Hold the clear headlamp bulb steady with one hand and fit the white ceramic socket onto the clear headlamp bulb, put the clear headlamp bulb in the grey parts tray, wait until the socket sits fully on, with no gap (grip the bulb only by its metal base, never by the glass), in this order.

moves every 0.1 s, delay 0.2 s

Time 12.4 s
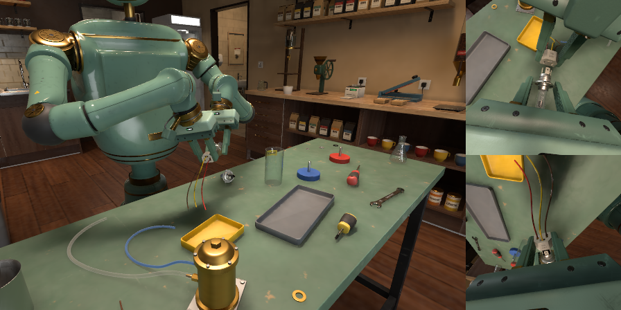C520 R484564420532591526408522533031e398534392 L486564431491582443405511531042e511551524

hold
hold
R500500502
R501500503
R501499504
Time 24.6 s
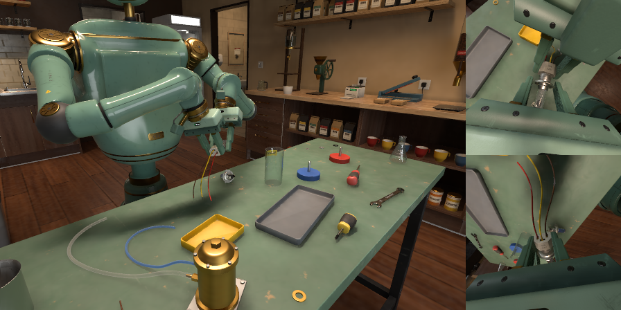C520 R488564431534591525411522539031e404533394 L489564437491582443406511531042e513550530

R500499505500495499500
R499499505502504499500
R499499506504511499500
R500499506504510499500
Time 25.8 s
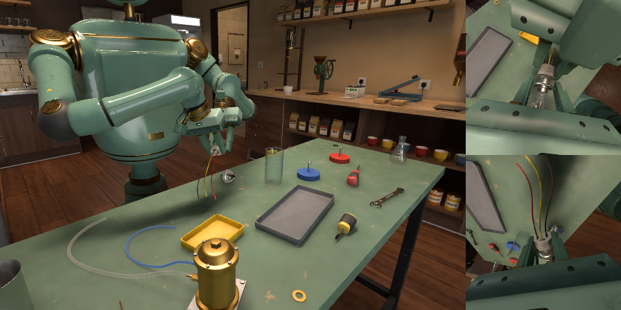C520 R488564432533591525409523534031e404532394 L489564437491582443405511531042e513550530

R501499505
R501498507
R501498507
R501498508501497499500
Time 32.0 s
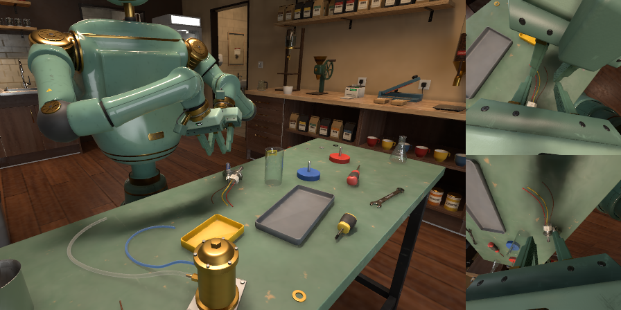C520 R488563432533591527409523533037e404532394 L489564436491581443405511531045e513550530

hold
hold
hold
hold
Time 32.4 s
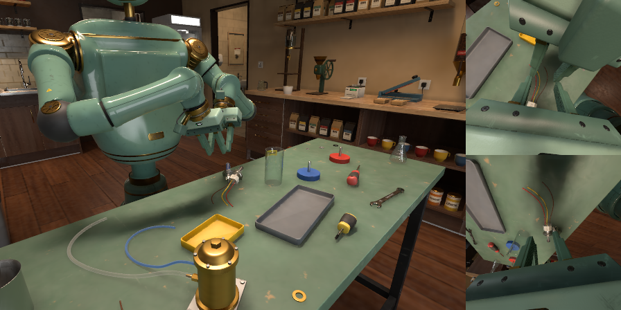C520 R488563432533591527409523533037e404532394 L489564436491581443405511531045e513550530

hold
hold
hold
hold
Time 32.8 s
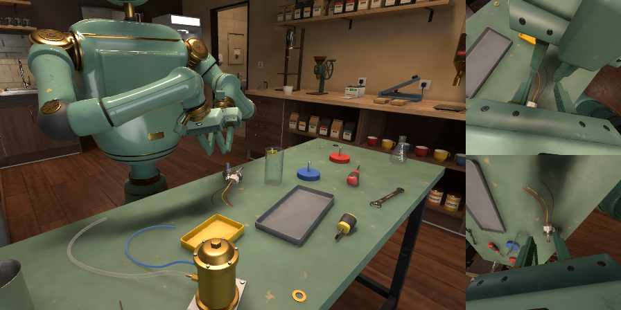C520 R488563432533591527409523533037e404532394 L489564436491581443405511531045e513550530

hold
hold
hold
hold
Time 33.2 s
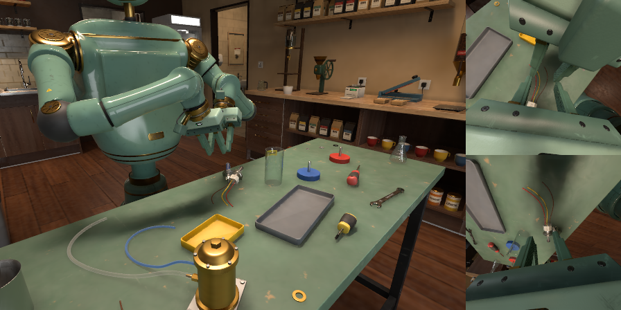C520 R488563432533591527409523533037e404532394 L489564436491581443405511531045e513550530

hold
hold
hold
hold
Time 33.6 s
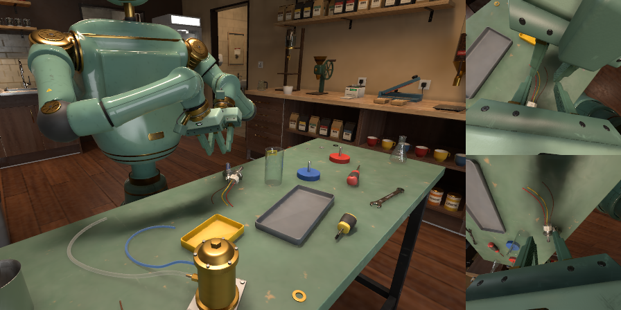C520 R488563432533591527409523533037e404532394 L489564436491581443405511531045e513550530

hold
hold
R497493497
R493486492
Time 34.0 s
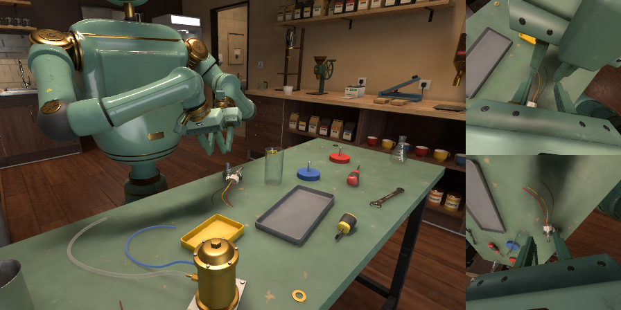C520 R488563432533591527409523533037e404532394 L489564436491581443405511531045e513550530

R487475485499498500500e492489489
R481465478496496500500e489480483
R471459471488490501500
R465465473480483503500 L501502501502501500482
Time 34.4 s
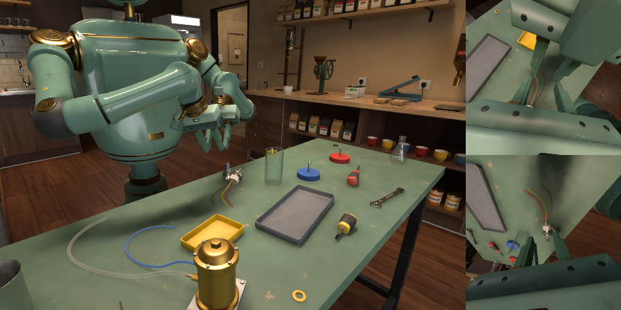C520 R484556428532591525408523531057e402528390 L488563436491580441405511530018e513551530

R475480482482485504500
R489492492
L500500501
hold
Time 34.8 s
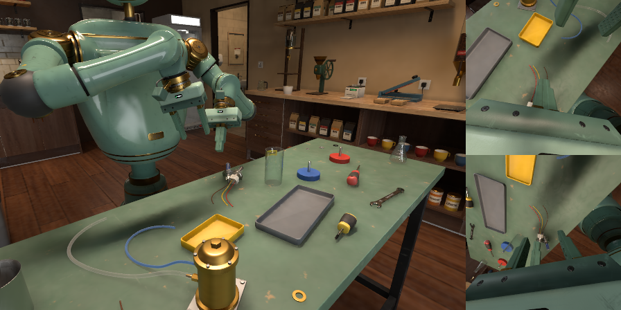C520 R474547420525596511404524510056e398515383 L488564436490581443405511531000e513550530

hold
R492498495496497501500 L502504504501501500523
R484496488492493502500 L505509508502501499529
R473492479487489503500 L509515513504502498500
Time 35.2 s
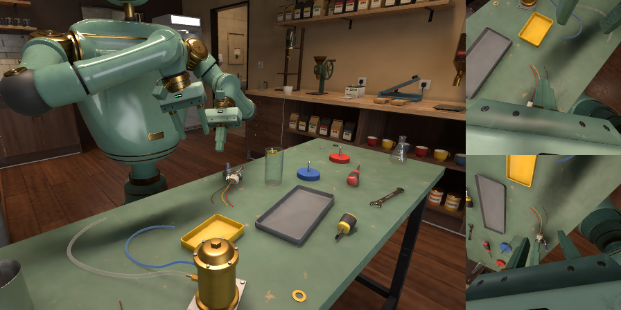C520 R473547419524597509403524508056e398514383 L489564436490582443406510532005e513550530

R464490472482485504500 L511520517505503498507
R457488466478482504500 L513524520506504498500
R454487464477481505500 L515526522506504498507
R455486464477482505500 L515525521506504498500e499499520
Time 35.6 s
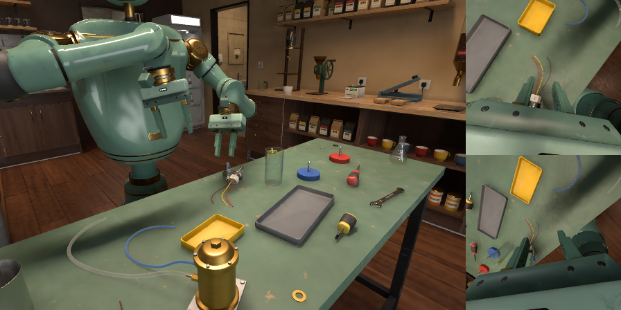C520 R460543408520597490403519483056e388503377 L493572443490586449407511536036e514549537

R460487467479483505500 L513523519506504498503
R469490475484487505500 L510518515505503498500
R479493483489491504500 L507512511503502498500
R489496491494495502500 L504507506
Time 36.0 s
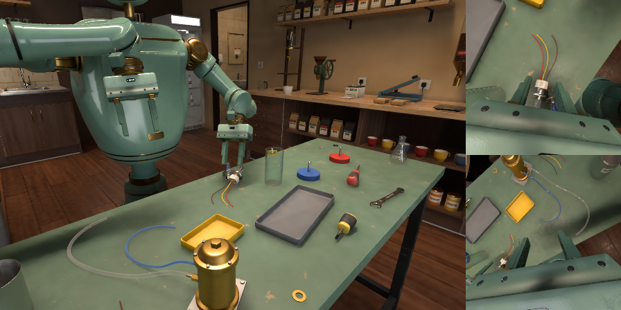C520 R444539395520592467409504458056e372492375 L499582450490590457410510542046e514549544

hold
hold
L500499500
hold
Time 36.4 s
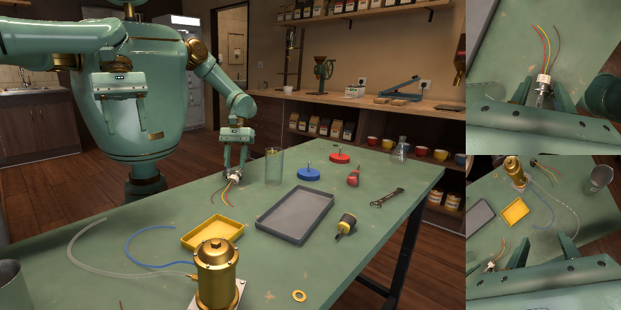C520 R441538393520591463411500454056e369491375 L500584452491590458410511542046e514548546

hold
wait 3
L498507499501501501500
L496515496
L495520494500501501500
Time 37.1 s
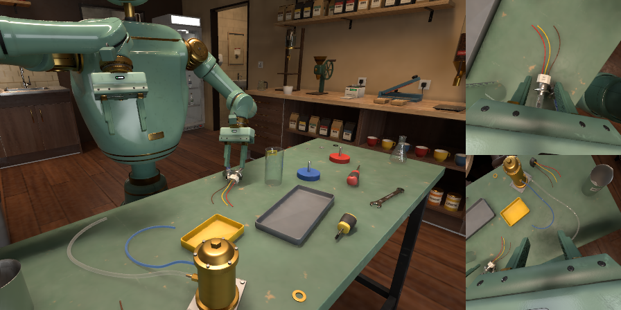C520 R441538393520591463411500454056e369491375 L500584452490590458410510543046e514549545

L496521494500501501500
L497519495
L498515496e500501496
L499509497e504497498
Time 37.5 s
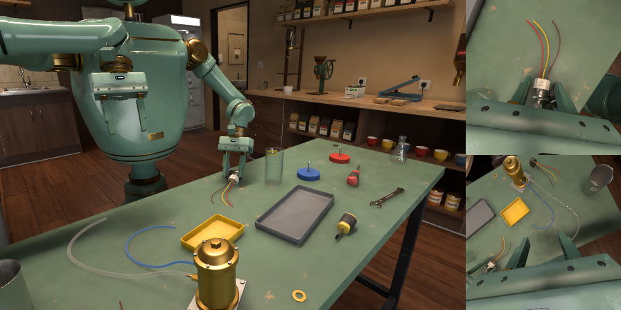C520 R441538393520591463411500454056e369491375 L498593449488590459411508544046e511552543

L500503499
hold
hold
L500499500500500500460
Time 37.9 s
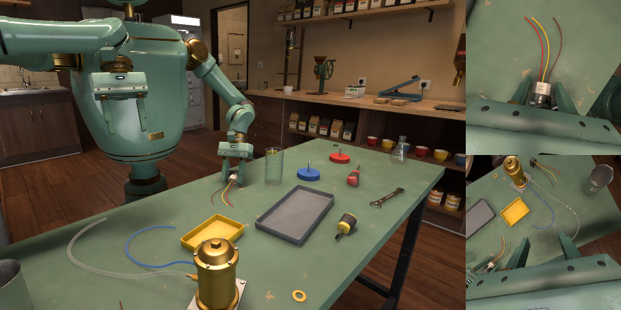C520 R441538393520591463411500454056e369491375 L498595448488590459411508544046e512551543

L500500500500500500460
L500500500500500500460
L500500501500500500490
L500500501500500500490
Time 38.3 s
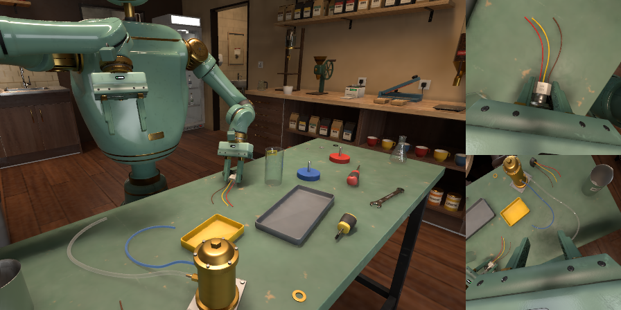C520 R441538393520591463411500454056e369491375 L498595448488590459411508544033e512551543

L500500501500500500490
L499499500
L498492497
L497482494
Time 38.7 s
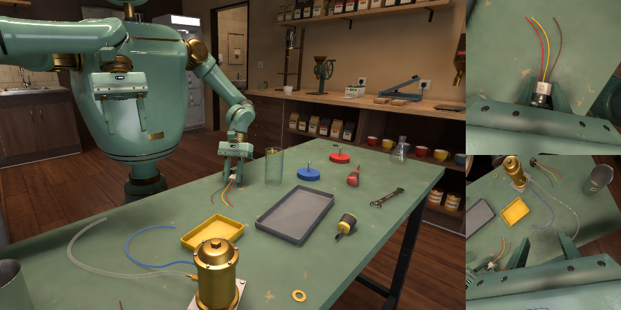C520 R441538393520591463411500454056e369491375 L498595448488590459411508544033e512551543

L496469490
L495460486
L498455480500498500500
L505456475500494501500e511487468
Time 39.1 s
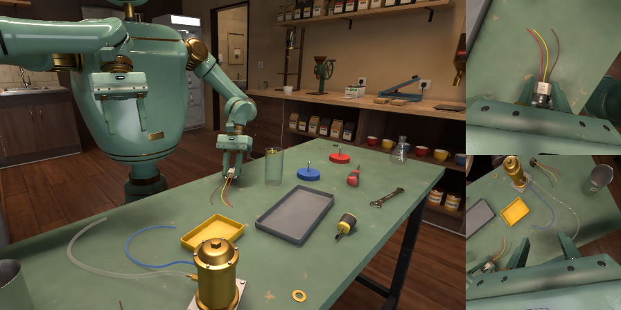C520 R441538393520591463411500454056e369491375 L496584445488590459411509544032e515548537

L519465469499488501500e507489468
L532477464498483502500e503492470
L542489462497479502500
L547498462497477502500
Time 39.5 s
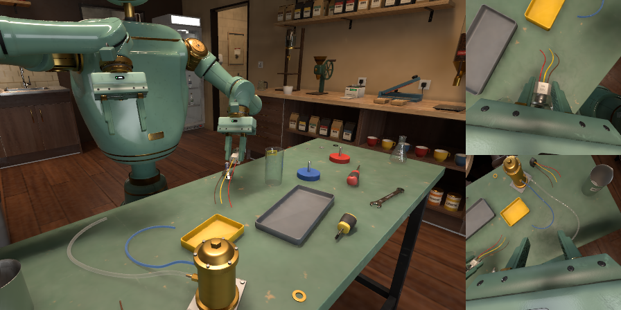C520 R441538393520591463411500454056e369491375 L503570432493590457405507530032e519543524

L549502463496476502500
L550503464496476502500
L549505465497477501500
L546509466497478501500
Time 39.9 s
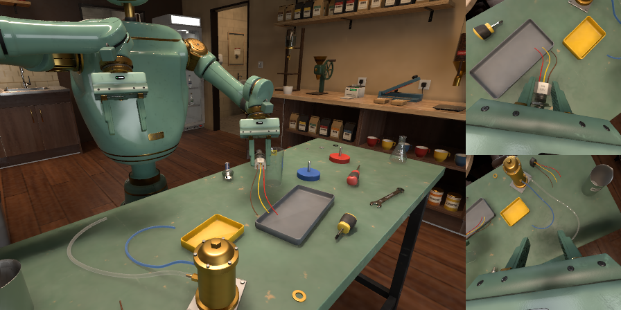C520 R441538393520591463411500454056e369491375 L523570417504588453400503497032e518541512

L541515469497481501500
L535522474498485500500
L526530480498491499500
L518534486
